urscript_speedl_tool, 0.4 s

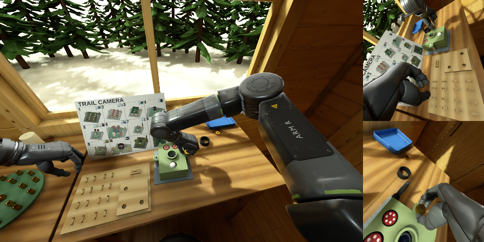R 31 483 353, 0 100 0, 97 0 22, 20, tips 15 28 124, 23 64 125, 5 63 125, -10 43 56, -22 42 51. L -361 397 211, -1 100 0, -73 0 -68, 13, tips 15 -33 125, 24 -61 126, 7 -61 126, -10 -41 66, -22 -39 59. Base. Camera 570, 1 65 76, 100 -1 0

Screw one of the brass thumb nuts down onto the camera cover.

speedl(in_tool([-0.001, -0.001, 0.001, -0.01, 0.00, 0.33]), a=5) # right
rq_move(242) # right
set_thumb([0.000, 0.000, 0.000]) # right
set_index([0.000, 0.000, 0.000]) # right
set_middle([0.000, 0.000, 0.000]) # right
set_ring([0.000, 0.000, 0.000]) # right
set_little([0.000, 0.000, 0.000]) # right
speedl(in_tool([0.000, 0.002, 0.000, 0.00, 0.00, 0.00]), a=5) # left
rq_move(223) # left
set_thumb([0.000, 0.000, 0.000]) # left
set_index([0.000, 0.000, 0.000]) # left
set_middle([0.000, 0.000, 0.000]) # left
set_ring([0.000, 0.000, 0.000]) # left
set_little([0.000, 0.000, 0.000]) # left
set_base([0.000, 0.000, 0.000])
